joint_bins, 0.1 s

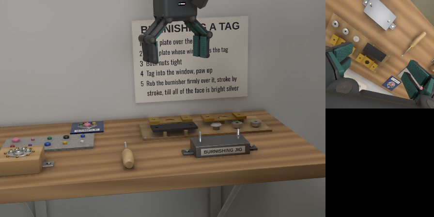R joints 149 24 48 102 -39 -76 59, 657 -58 182, 0 0 -100, 15 99 0, 112. Torso joints 399. Camera -155 589 334, 78 -58 -24, -60 -80 -3

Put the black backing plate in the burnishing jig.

126 127 123 130 126 136 142 255 128
